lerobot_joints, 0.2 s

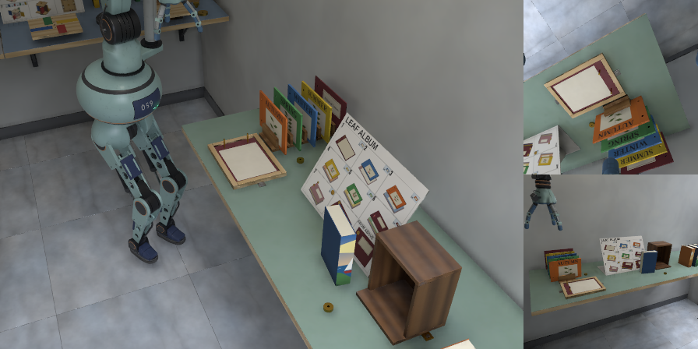R joints 14 -10 102 2 81 -104, 336 -78 449, 0 0 -100, 0 100 0, 142, tips 0 -82 147, 71 41 147, -71 41 147. Torso joints 293. Base. Camera 1580 -1357 1198, -46 65 -61, 82 58 0
{"j1.pos": 14.3, "j2.pos": -9.6, "j3.pos": 102.1, "j4.pos": 1.7, "j5.pos": 81.0, "j6.pos": -104.4, "grip.pos": 100, "thumb_x.pos": 0.0, "thumb_y.pos": -81.8, "thumb_z.pos": 146.7, "index_x.pos": 70.7, "index_y.pos": 40.8, "index_z.pos": 146.7, "middle_x.pos": -70.7, "middle_y.pos": 40.8, "middle_z.pos": 146.7, "t1.pos": 293.3, "forward.pos": 0.0, "left.pos": 0.0, "turn_left.pos": 0.0}

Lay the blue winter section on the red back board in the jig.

{"j1.pos": 14.3, "j2.pos": -9.7, "j3.pos": 102.2, "j4.pos": 1.7, "j5.pos": 81.0, "j6.pos": -104.5, "grip.pos": 100, "thumb_x.pos": 0.0, "thumb_y.pos": -81.8, "thumb_z.pos": 146.7, "index_x.pos": 70.7, "index_y.pos": 40.7, "index_z.pos": 146.8, "middle_x.pos": -70.7, "middle_y.pos": 40.7, "middle_z.pos": 146.8, "t1.pos": 293.4, "forward.pos": -1.8, "left.pos": 11.7, "turn_left.pos": -1.1}
